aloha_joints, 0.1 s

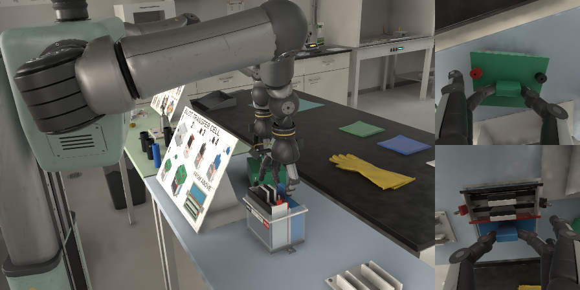R joints 102 -5 -119 84 -60 15 74, 501 72 148, -1 2 -100, -27 96 2, 31, tips 0 -26 144, 23 79 145, 0 22 146, -23 78 145. L joints 100 52 -129 90 -59 6 -147, 534 395 93, 1 -1 -100, -7 -100 1, 38, tips 0 30 145, 23 -85 143, 0 -26 146, -23 -88 141. Torso joints 811. Base. Camera 232 -805 643, 10 92 -37, 99 -14 -7
[1.740, 0.913, -2.244, 1.564, -1.022, 0.104, -2.564, 0.31, 0.000, 0.030, 0.145, 0.023, -0.085, 0.143, 0.000, -0.026, 0.146, -0.023, -0.088, 0.141, 1.776, -0.082, -2.079, 1.464, -1.049, 0.260, 1.294, 0.24, 0.000, -0.026, 0.144, 0.023, 0.079, 0.145, 0.000, 0.022, 0.146, -0.023, 0.078, 0.145, 0.811, 0.000, 0.000, 0.000]

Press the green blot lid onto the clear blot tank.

[1.740, 0.913, -2.244, 1.562, -1.022, 0.105, -2.564, 0.19, 0.000, 0.017, 0.142, 0.023, -0.090, 0.140, 0.000, -0.008, 0.141, -0.023, -0.090, 0.140, 1.771, -0.081, -2.082, 1.462, -1.047, 0.254, 1.291, 0.13, 0.000, -0.013, 0.140, 0.023, 0.078, 0.145, 0.000, 0.004, 0.140, -0.023, 0.077, 0.145, 0.812, 0.000, 0.000, 0.000]
